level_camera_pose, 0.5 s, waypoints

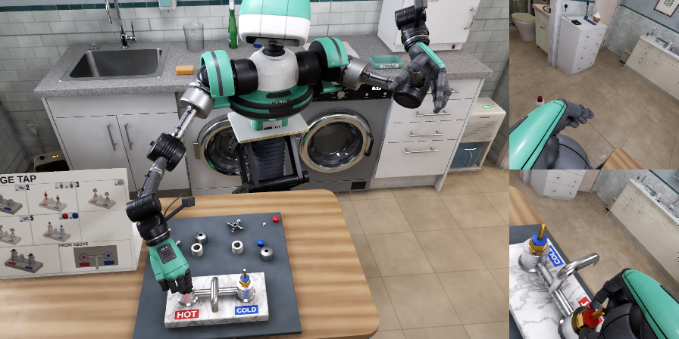R -181 814 560, 7 100 5, 52 0 -85, 15, tips 15 25 124, 15 68 125, 6 43 74, -10 41 66, -21 39 59. L 385 442 829, -50 63 -60, -84 -19 50, 96, tips 15 12 123, 21 -106 124, 4 -106 125, -13 -107 122, -28 -104 102. Base. Camera 923, -1 63 78, 100 1 0
R455703390507600505552500415015t500500500i500500500m500500500r500500500l500500500 L596610457450563440416481550096t500500500i500500500m500500500r500500500l500500500 B500500500

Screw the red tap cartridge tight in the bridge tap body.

R454704390508600504540500408000t500507499i501492499r500500499l500500499 L596611457
